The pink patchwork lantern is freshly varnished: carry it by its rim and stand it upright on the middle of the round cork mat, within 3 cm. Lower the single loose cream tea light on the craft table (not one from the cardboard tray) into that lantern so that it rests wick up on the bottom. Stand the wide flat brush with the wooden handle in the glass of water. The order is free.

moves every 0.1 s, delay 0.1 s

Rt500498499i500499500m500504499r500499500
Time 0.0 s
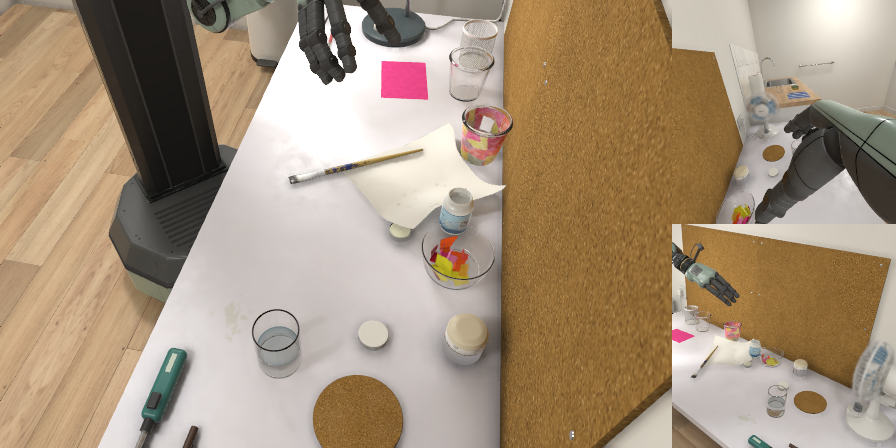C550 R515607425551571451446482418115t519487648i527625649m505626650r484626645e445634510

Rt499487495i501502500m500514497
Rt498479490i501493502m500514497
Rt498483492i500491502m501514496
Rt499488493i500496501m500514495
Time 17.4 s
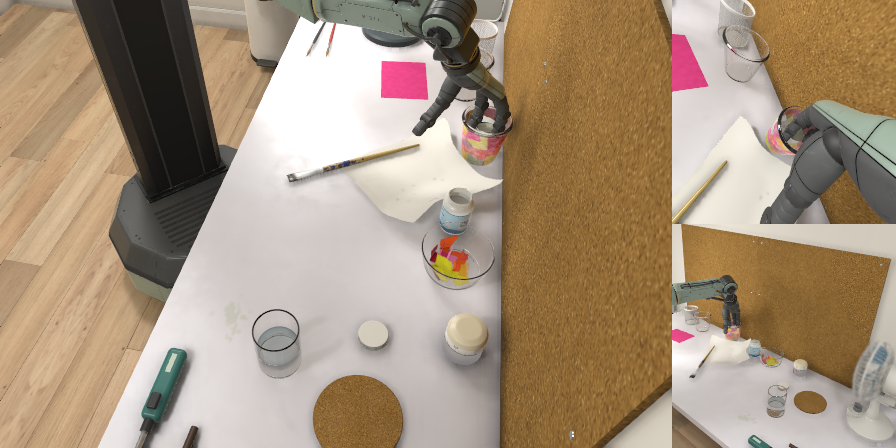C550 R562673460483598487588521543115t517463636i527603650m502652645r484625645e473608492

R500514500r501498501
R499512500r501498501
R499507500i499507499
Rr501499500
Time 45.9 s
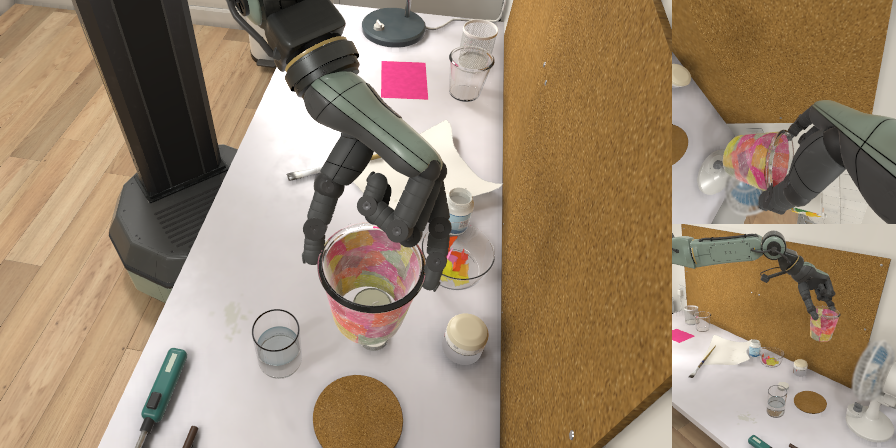C550 R512600327484577438597500475063t521500649i520611650m508554576r486551568e451559443

R500500501
R500503501e500505500
R500508501e500509499
R500512500t501523500i500476500e500513500
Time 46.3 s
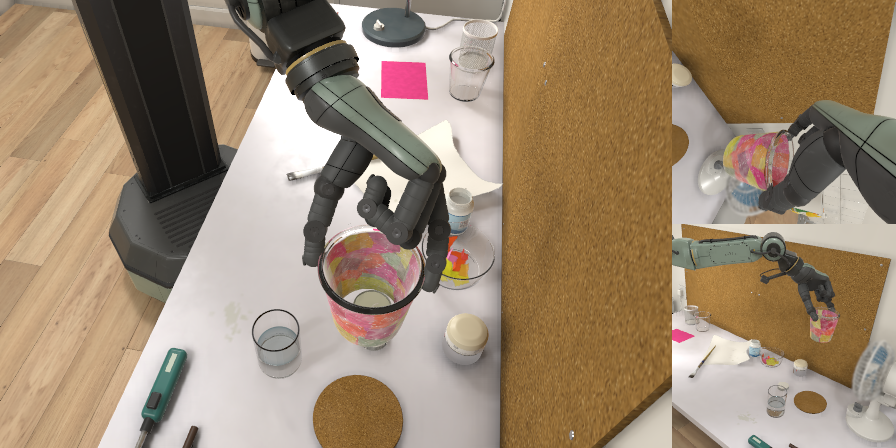C550 R512602327484577438597500475063t521500649i520611650m508554576r486551568e451561443

R500516500e500517500
R500520500e500519500
R500523500e500521500
R500523501e500522500
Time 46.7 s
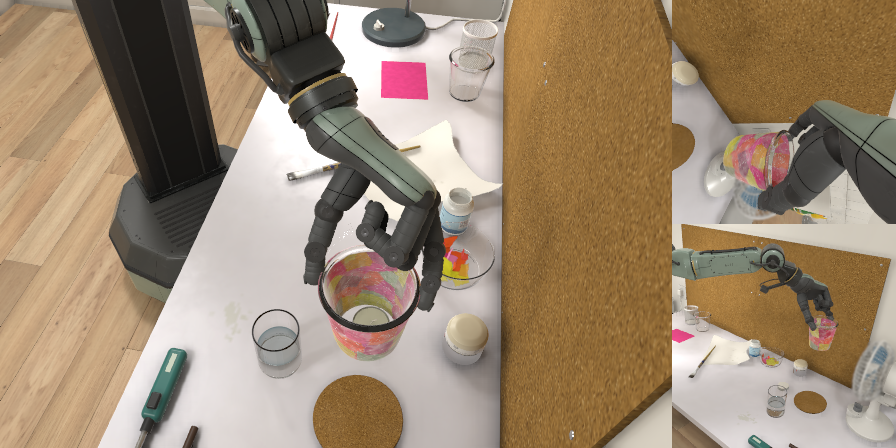C550 R512610327484577438597500475064t522500649i519611650m508554576r486551568e451568443

R500519501e500519500
R500515500e500516500
R500516501e500518500
R500515501e500518500
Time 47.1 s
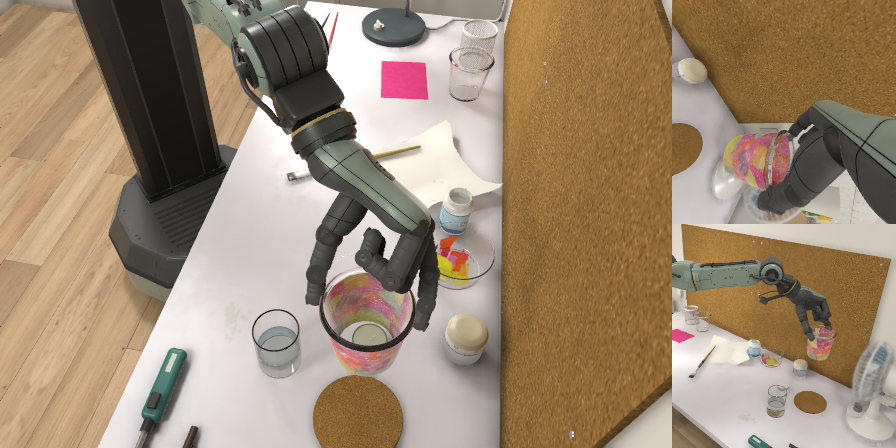C550 R512619327484577438597500475064t522500649i519611650m508554576r486551568e451576443

R500515500t498524501e500517500
R500517500e500519500
R500520501e500521500
R500519501e500519500
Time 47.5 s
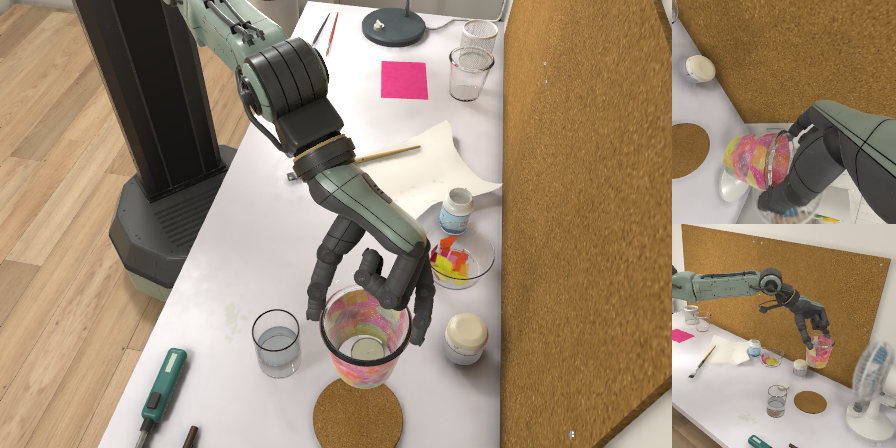C550 R512628327484577438597500475064t521499649i519611650m508554576r486551568e451585443

R500515500e500516500
R500515500e500517499
R500519501e500521500
R500518501e500520500
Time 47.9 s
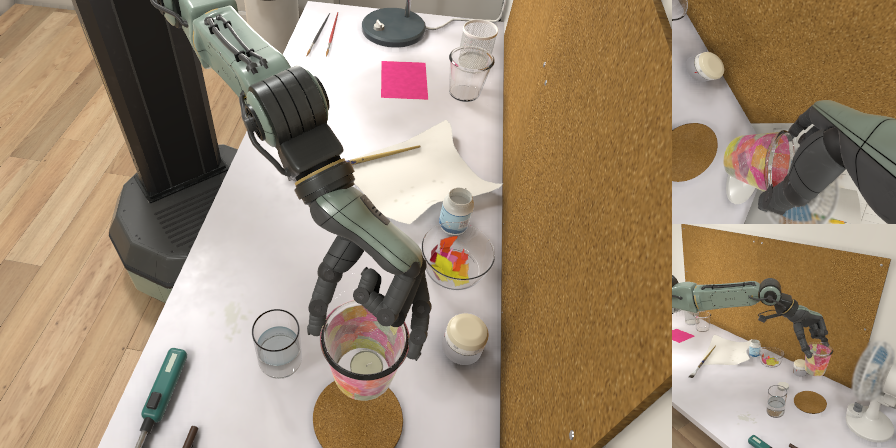C550 R512636327484577438597500475064t521499649i519611650m508554576r486551568e451593443

R500516500e500518500
R500517500e500519500
R499521501e500521499
R500517500e500518500
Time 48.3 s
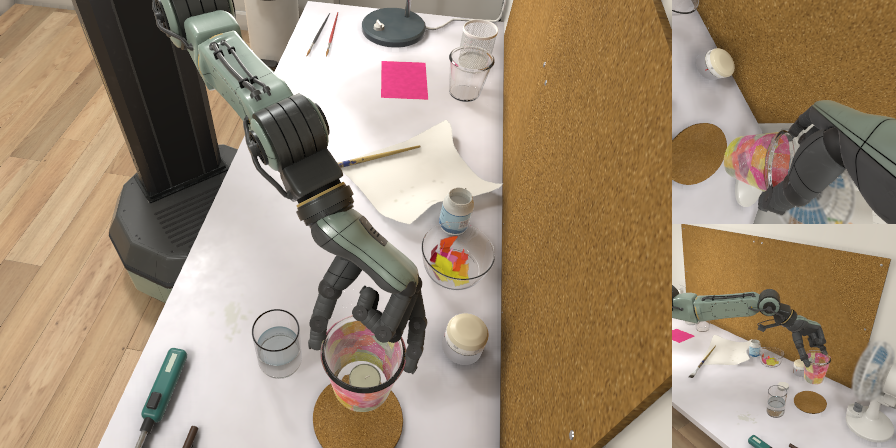C550 R512645327484577438597500475064t521499649i519611650m508554576r486551568e451602443

R500516500e500519500
R500518501e500520500
R500518501e500519500
R500517500e500518500
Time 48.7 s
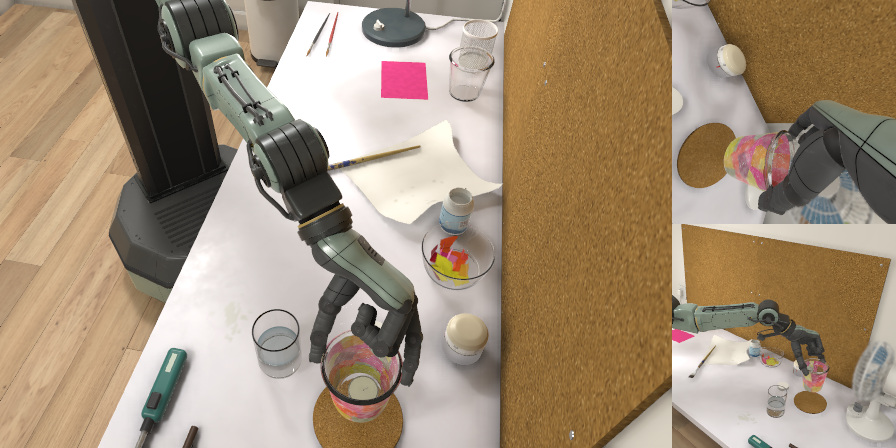C550 R512653327484577438597500475064t521499649i519611650m508554576r486551568e451611443

R500517500e500518500
R500517500e500519500
R500515501e500520500
R500511501e500517500
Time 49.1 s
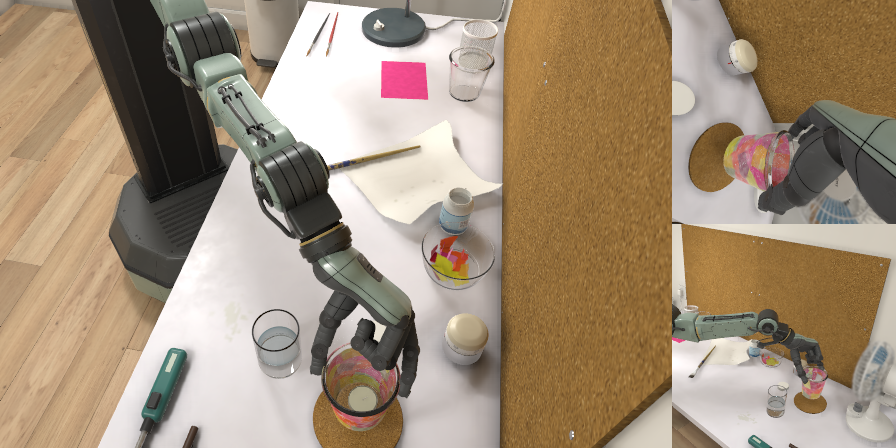C550 R512662327484577438597500475064t521499649i519611650m508554576r486551568e451619443

R500506500t498524500i502477501e500509499
R500502500
hold
hold
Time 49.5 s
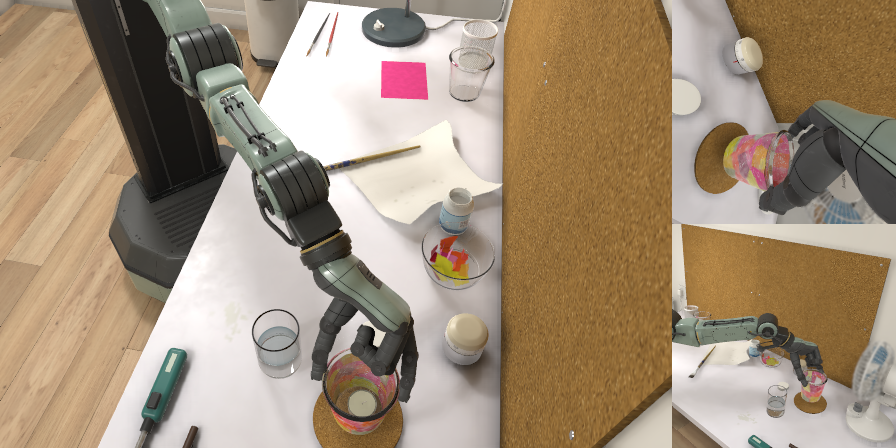C550 R512664327484577438597500475063t519500649i520611650m508554576r486551568e451624443

hold
R499507501
R499513501
R499513500
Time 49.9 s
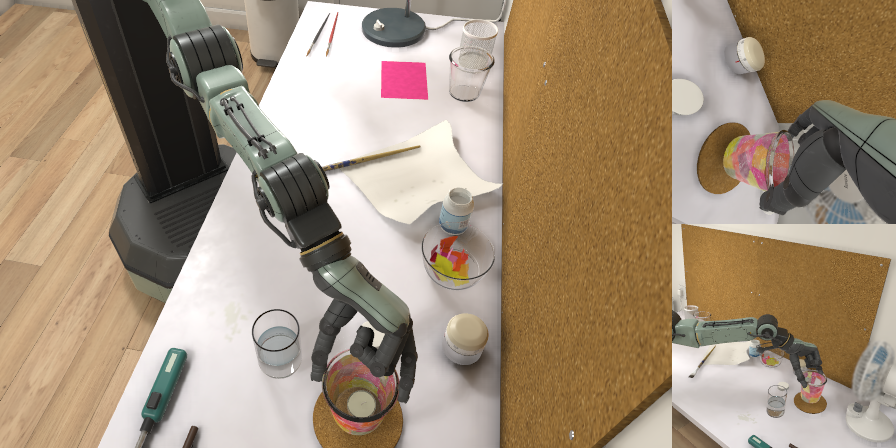C550 R512666327484577438597500475063t519500649i520611650m508554576r486551568e451624443

R500508500
R500504501
Rt501523500
hold
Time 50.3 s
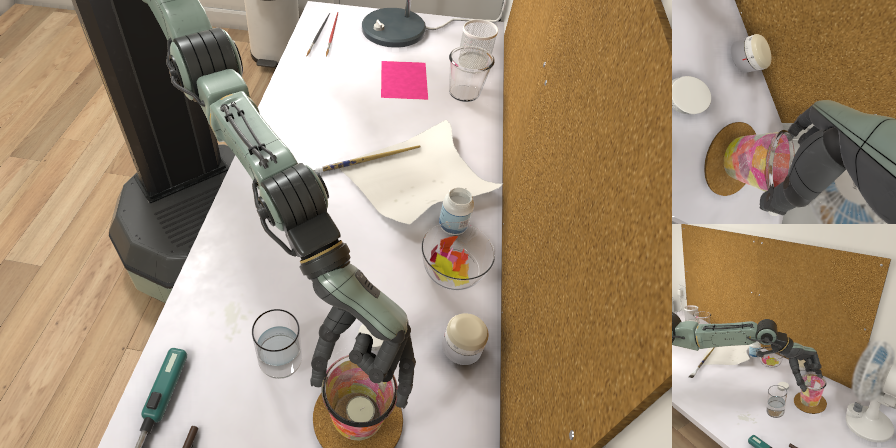C550 R512670327484576438597500475063t519500649i520611650m508554576r486551568e451626443

hold
Rt501512501i500488501
Rt500500501i501500500
Rt500499500i500501500
hold
Rt500500499i500501500
Rt500499500
Rt500496500i500504500m500500501r500500501
Rt501493501i500507500m500499506r500498505
Rm500500507r500499506
Ri500503500m500500507r500499506
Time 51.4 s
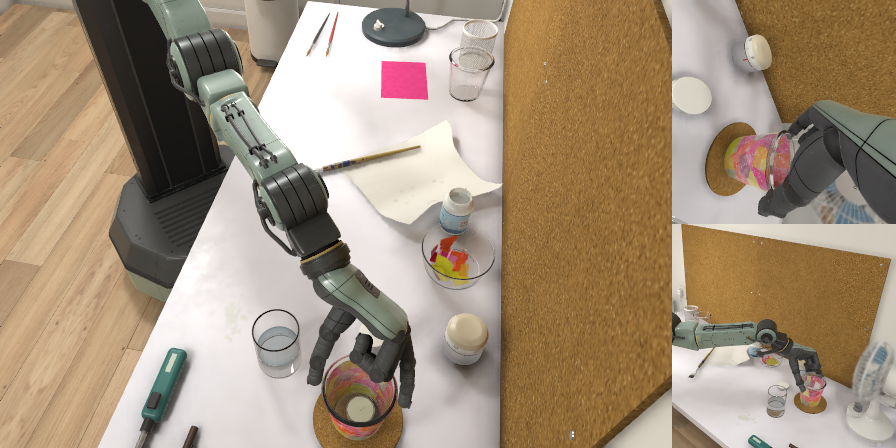C550 R512670327484577438597500475073t519494648i520619650m508554578r486551569e451626443

Rm500500507r500499506
Rm500499506r500499505
R500500500r500499504
hold
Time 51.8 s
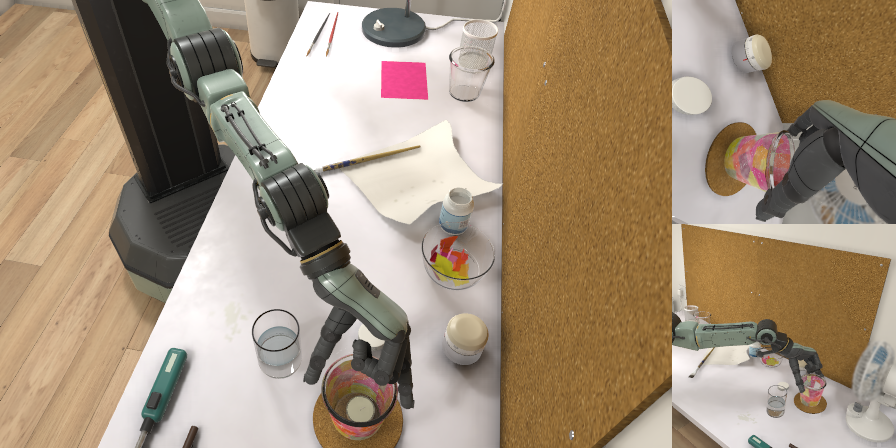C550 R512670327484577438597500475077t520491648i520620650m508553587r486549577e451626443

R500495501m500500501
R500485503r500500501
R501477505
R502473506
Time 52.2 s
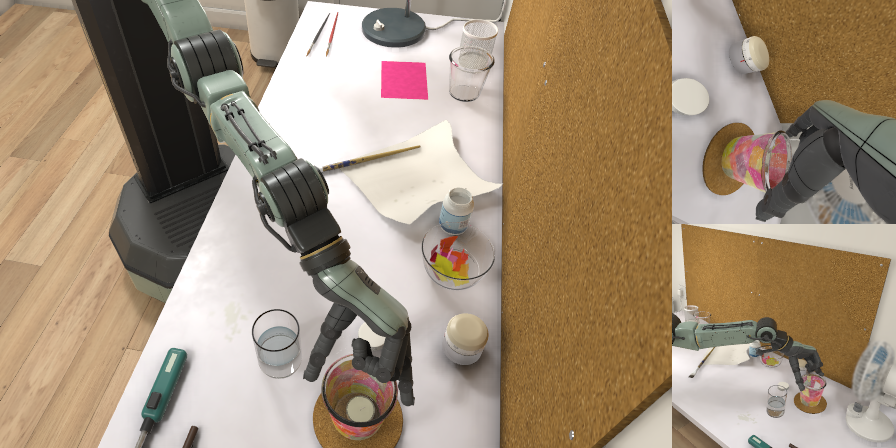C550 R512667328484577438597500475077t520491648i520620650m508553589r486549579e451627443

R502474505
R501480504
R501487503
hold
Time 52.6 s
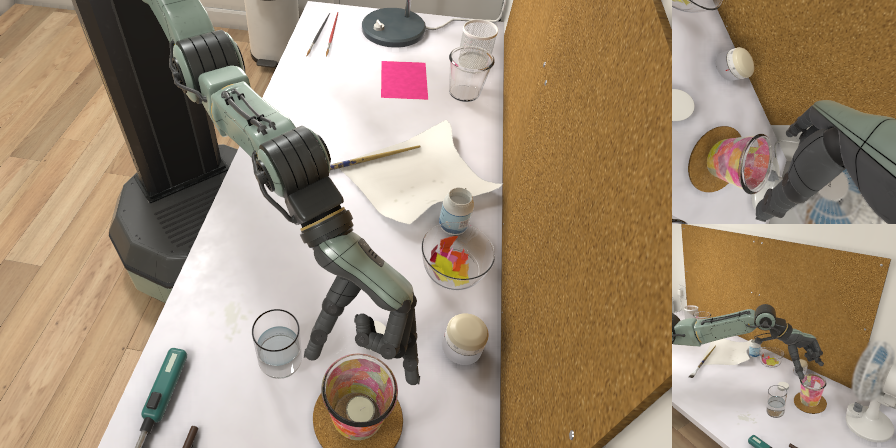C550 R513656330484576438597500475077t520491648i520620650m508553589r486549580e452627444

hold
R500500500
hold
R500498500
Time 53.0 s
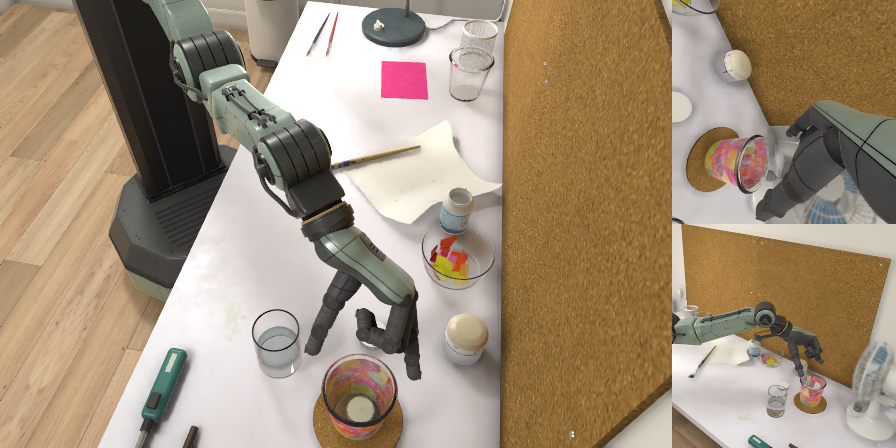C550 R513655331484577438597500475077t520491648i520620650m508553589r486549580e452627444

R500494500e499493499
R500488500e499486500
R499481500e499481500
R499477501e500478499
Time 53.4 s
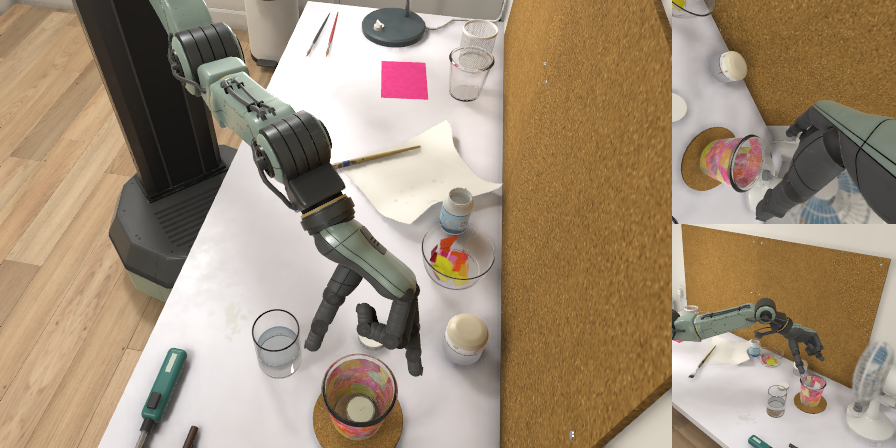C550 R513651330484577438597500475077t520491648i520620650m508553589r486549580e452624444

R500473500e500475499
R501473500e500474499
R500477500e500477499
R500480500e500479500
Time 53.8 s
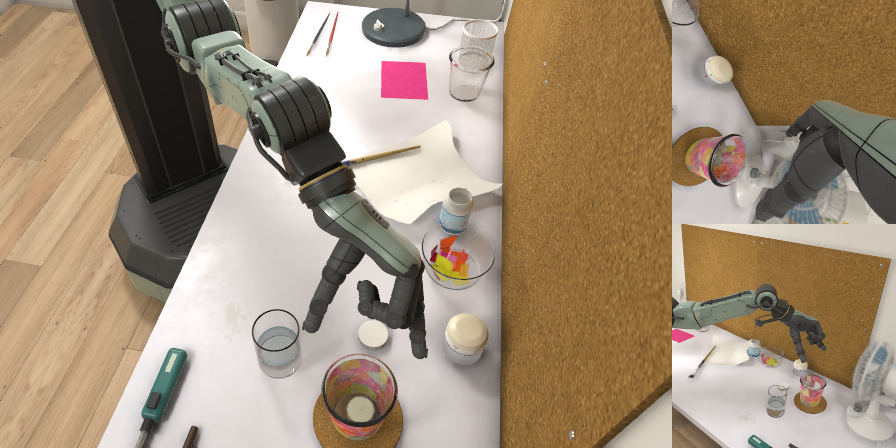C550 R513639330484577438597500475077t520491648i520620650m508553589r486549580e452613443

R500479500e500479500
R500479500e500479500
R500479501e500479500
R500479500e499479500
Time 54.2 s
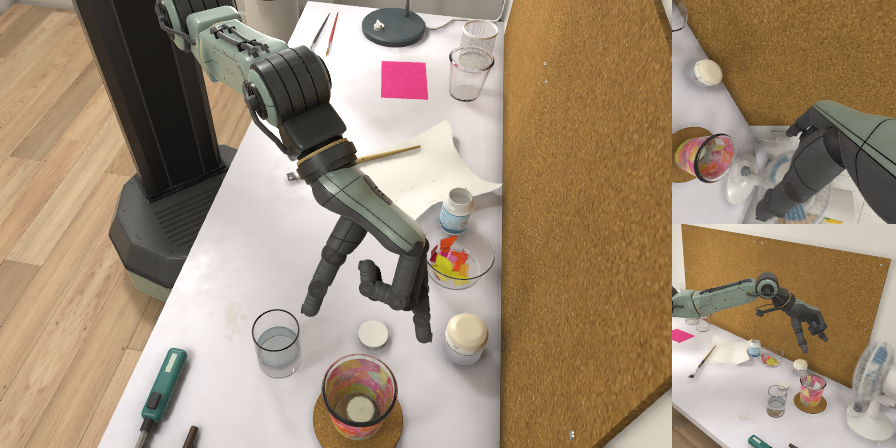C550 R513629330484577438597500475077t520491648i520620650m508553589r486549580e452603443

R500479500e500479500
R500478500e499478500
R500480500e499479500
R500485500e499482500
